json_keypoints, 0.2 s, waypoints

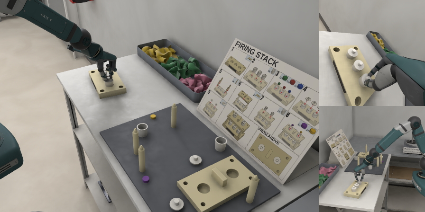R 586 6 65, 0 0 -100, 100 -2 0, 4, tips 15 32 124, 16 58 126, 7 44 63. Base. Camera -92 -845 688, 62 52 -59, 65 -76 0
{"arm": {"points": [586.0, 5.5, 185.4, 574.5, 5.8, 65.4, 598.4, 5.3, 65.5], "thumb": [15.3, 32.2, 124.5], "index": [16.1, 57.7, 126.1], "middle": [6.7, 44.5, 62.9]}, "base": [0.0, 0.0, 0.000]}

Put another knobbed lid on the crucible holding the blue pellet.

{"arm": {"points": [584.9, -8.0, 199.1, 568.9, -7.2, 79.0, 601.7, -8.7, 79.2], "thumb": [15.3, 21.6, 124.5], "index": [15.7, 69.3, 125.6], "middle": [6.7, 45.0, 64.3]}, "base": [0.2, 0.0, 0.000]}
